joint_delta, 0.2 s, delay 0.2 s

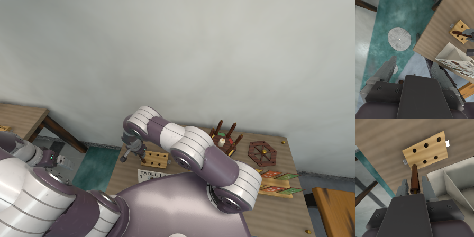R joints -46 67 17 72 0 24 78, 377 135 167, 0 0 -100, -53 -85 0, 38. L joints 46 13 20 117 0 31 -46, 280 421 406, -1 -1 -100, 0 -100 1, 94. Torso joints 954. Base. Camera 12 -11 1019, 55 -12 -83, -21 -98 0

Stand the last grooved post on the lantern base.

R500505502498500493500500 B500500500
